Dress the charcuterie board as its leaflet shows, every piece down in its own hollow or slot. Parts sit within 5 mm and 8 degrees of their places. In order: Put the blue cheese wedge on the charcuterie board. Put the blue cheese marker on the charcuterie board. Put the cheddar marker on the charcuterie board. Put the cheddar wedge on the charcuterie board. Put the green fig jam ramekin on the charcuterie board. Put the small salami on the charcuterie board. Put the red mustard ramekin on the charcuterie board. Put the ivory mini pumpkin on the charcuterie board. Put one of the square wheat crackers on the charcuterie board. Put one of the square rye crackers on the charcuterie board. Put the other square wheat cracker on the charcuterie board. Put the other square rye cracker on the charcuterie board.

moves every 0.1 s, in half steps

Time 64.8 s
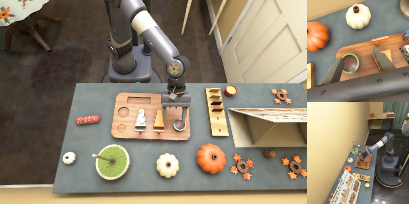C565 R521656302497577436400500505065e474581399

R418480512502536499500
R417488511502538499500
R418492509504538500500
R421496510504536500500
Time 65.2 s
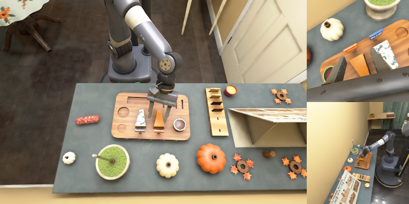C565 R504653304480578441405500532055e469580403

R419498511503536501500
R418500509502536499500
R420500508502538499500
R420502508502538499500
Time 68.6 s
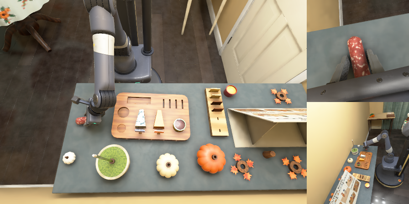C565 R423678312442581491486501599041e458584386

R500498500500500500500
R500498500500500500495
hold
R499500503500500500495
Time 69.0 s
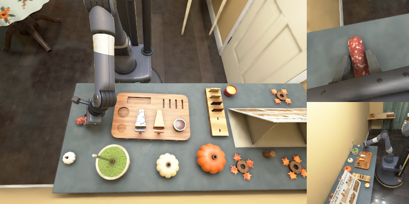C565 R424677312442581491486501599036e458584386

hold
R498500501500500500495
hold
R500498500500500500495
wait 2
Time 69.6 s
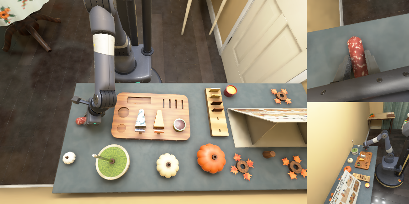C565 R424677312442581491486501599032e458584386

hold
R498486501500496500500
R500472500500492500500
R503462501500482500500
R507462500500472500500
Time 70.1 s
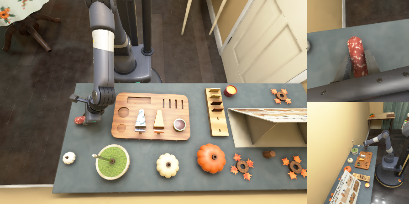C565 R424673311442581487479500598032e458582390

R513460501500466500500
R515462502500464500500
R518464503500464500500
R522468505500464500500
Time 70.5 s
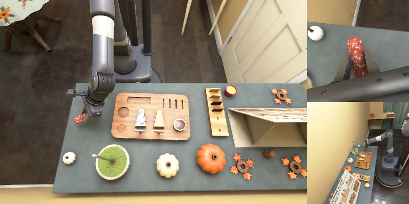C565 R427665312448581473454500589032e458579402

R527470504500462500500
R527472504500462500500
R527476504500464500500
R528478506500464500500
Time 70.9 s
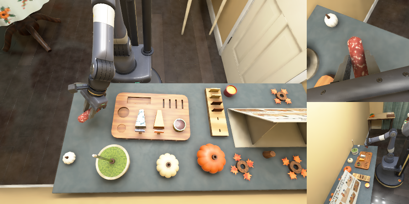C565 R433659313457581459431500573032e458578413

R529480508500462500500
R529482508500462500500
R530484507500462500500
R532484506500464500500
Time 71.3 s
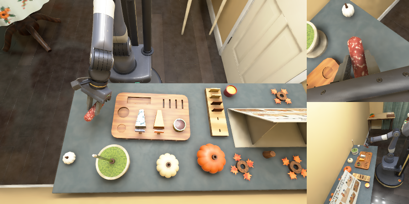C565 R440655314470581449414500550032e458578422

R533486507502464499500
R531488508500462500500
R531490508500462500500
R531490508500462500500
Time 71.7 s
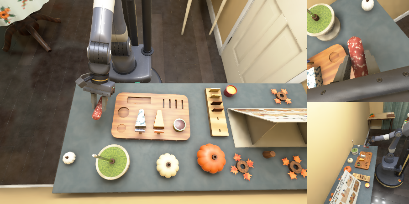C565 R447653315485581443403500525032e458578428

R531492508500462500500
R533492510500462500500
R533492510500462500500
R533494510500462500500
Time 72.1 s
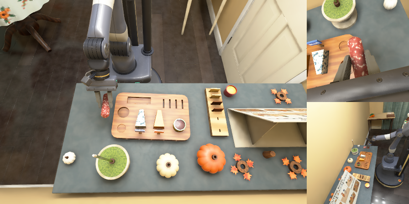C565 R454651317502581441400500496032e459579431

R534496512500462500500
R532496513500462500500
R532496513500462500500
R532498513502462499500
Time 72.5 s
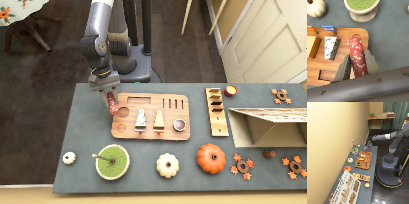C565 R462651320519581444405500468032e459579432

R533500515502462499500
R531500516500464500500
R531502516500464500500
R531504516500462500500
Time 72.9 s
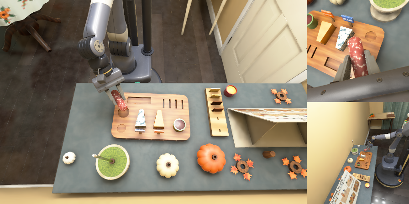C565 R469651323533581451417500444032e459579431

R532504517500462500500
R532506517500462500500
R532508517500462500500
R531508518500462500500
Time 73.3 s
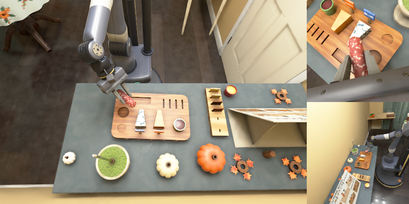C565 R476652327546581463437500422032e459578427

R530510521500464500500
R529514519500464500500
R527518521500462500500
R526520519502462499500
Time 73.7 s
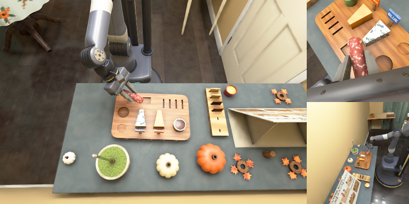C565 R482655331554581477461500408032e458578422

R523522518502466499500
R517522515500470500500
R511522514500474500500
R508522509500478500500
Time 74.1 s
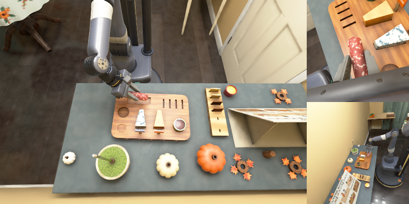C565 R487660335558581490483500401032e458578416

R504520507500482500500
R500516504500486500500
R499516503500492500500
R500518500500496500500
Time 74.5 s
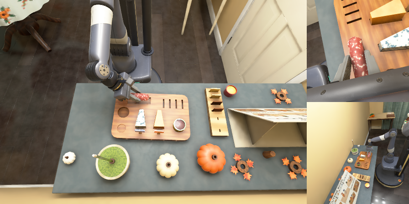C565 R487664335559581497494500400032e457578411

R500512500
hold
hold
R498498501
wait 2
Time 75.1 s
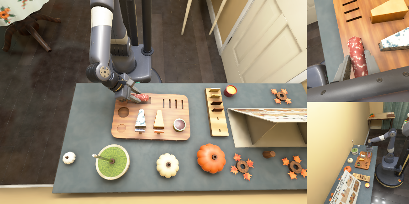C565 R487666335559581497495500400032e457578410

hold
hold
R500500500
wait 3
R503504501
R507508500500498500500
R507512500
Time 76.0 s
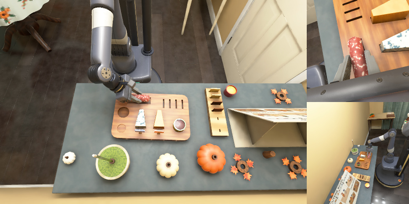C565 R488667335559581498496500400032e457578409

R503514501
R501514502
R499514503
R498518501
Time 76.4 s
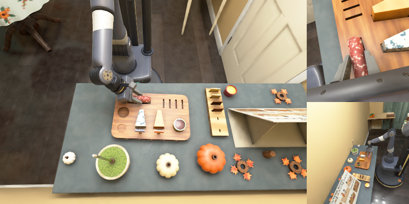C565 R489671336559581497496500400032e457578408

R498518501
R500510500
R500502500
hold
hold
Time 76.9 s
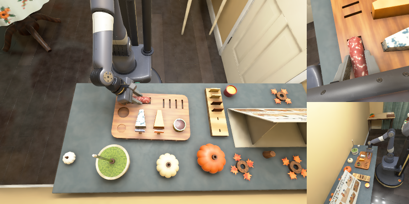C565 R489673336559581498496500400032e457579406

R500502500500500500515
hold
hold
hold
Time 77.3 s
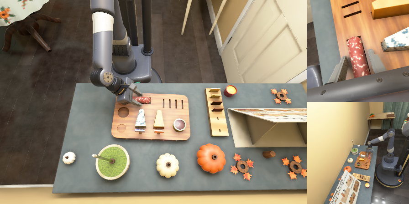C565 R489673335559581498496500400047e457579406

hold
hold
R500482500
R503464501
R518452505499504498500
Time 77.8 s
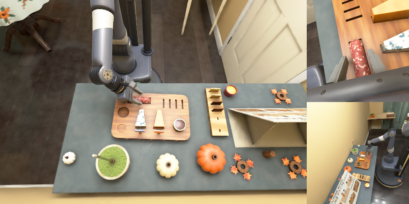C565 R489668336559581497495500400047e457578408

R537454510499506498500
R565460513500508500500
R586468516500508500531
R598476520499510498500
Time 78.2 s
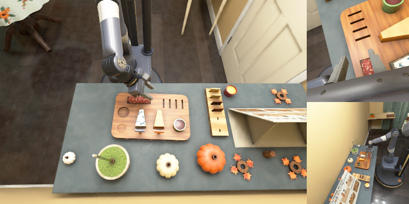C565 R505660339558581493489500401052e458578416

R603482520501510497500
R603486520501510497500
R603488520498510497500
R602488523498512497500
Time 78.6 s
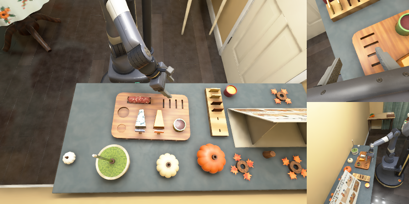C565 R527657343558580488481499402078e458578418

R601490521500512496500
R604492522500514496500
R602494523500516496500
R602496523500516496500
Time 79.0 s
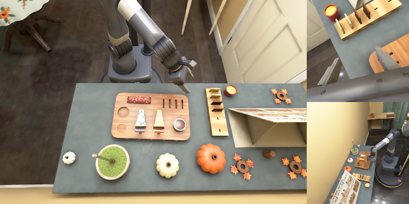C565 R549656347558579482471499404078e461578415

R601496521500516496500
R604498522500518496500
R602502523500520496500
R601508521498520497500
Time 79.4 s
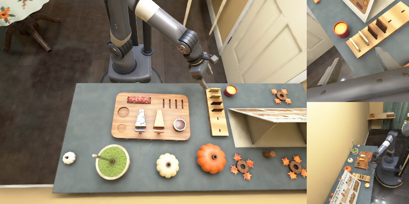C565 R571656352557578473457500410078e470579410

R597510519498518497500
R596516517500516496500
R591522513500516496500
R575528507498514497500
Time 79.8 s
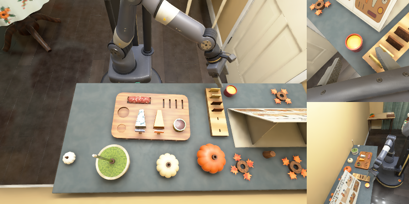C565 R591660354554576465446500416078e486583406

R559530500498510497500
R537526495499506498500
R522520493499504498500
R508510495
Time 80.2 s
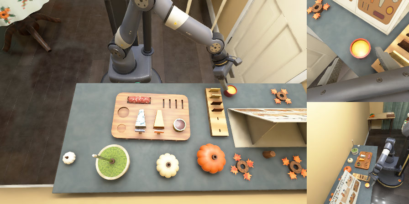C565 R599665353553575462443499418078e496587404

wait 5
R497498499
hold
hold
hold
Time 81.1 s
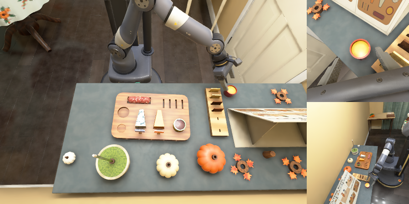C565 R599665353554575462443499418078e496588404

R507508488
R515518479502500499500
R520530475
R520536480500500500494
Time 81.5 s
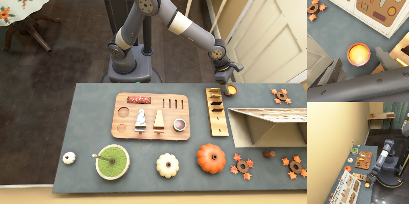C565 R603670349554576462443500418077e500590401

R516532485
R508524490500500500494
R504518495
R503514498502500499497
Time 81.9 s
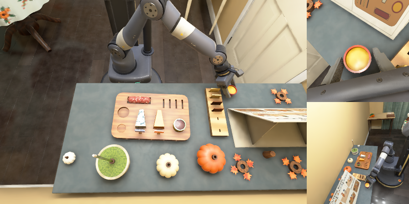C565 R605676347553576463443500418064e505593399

R502508499
hold
hold
R498498501500500500494
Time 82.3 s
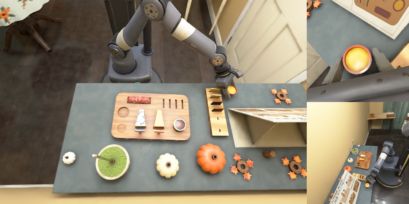C565 R605677347554576463443501418059e505594398

hold
R498498501500500500494
hold
hold
hold
R497498499500500500494
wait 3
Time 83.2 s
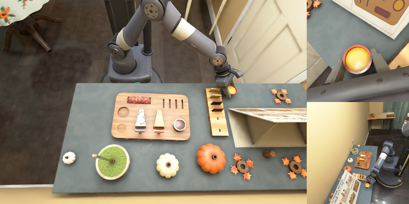C565 R605677347554576463443501418055e505594398

R497478499500502500500
R492456498
R471434495499506498500
R448422488499510498500
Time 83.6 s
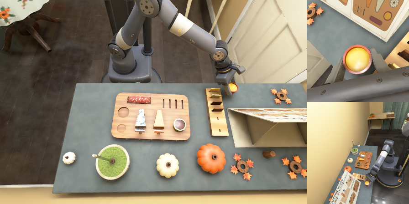C565 R601667346553576461440501420055e501591400

R425424486500512500500
R411436483500512500500
R402450480500514500500
R396460478500514500500
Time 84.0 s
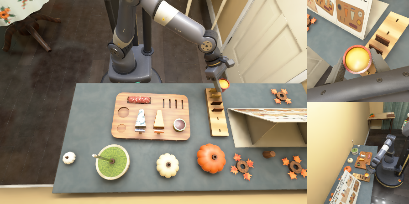C565 R582654342549575456432501426055e485583404

R393470478498514501500
R391476477499514503500
R390482476501514502500
R388488477500516500500
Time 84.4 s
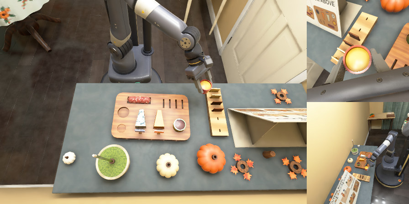C565 R558650337544576452425501434055e469579411

R388494477500514500500
R388496477500514500500
R388498477500514500500
R388500477498512501500
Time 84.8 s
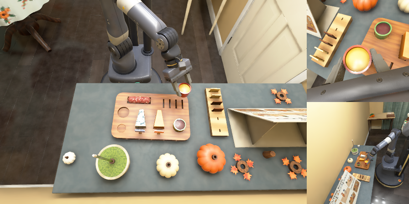C565 R534649333539575447419501441055e457578419

R388502477499510503500
R388504477501510502500
R388506474500510500500
R387508472500510500500
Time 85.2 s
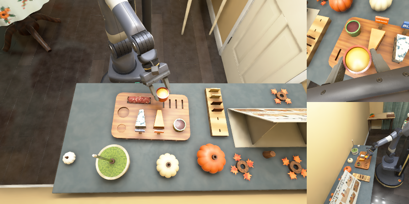C565 R511651328536575445415501447055e452579428

R388510474498510501500
R388512474499510503500
R387514472501508502500
R387516472500508500500
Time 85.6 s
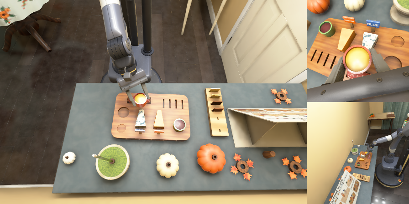C565 R487653323532576443412501452055e455579433

R396522474498510501500
R407528476499508503500
R433536481501506502500
R458542486500506500500
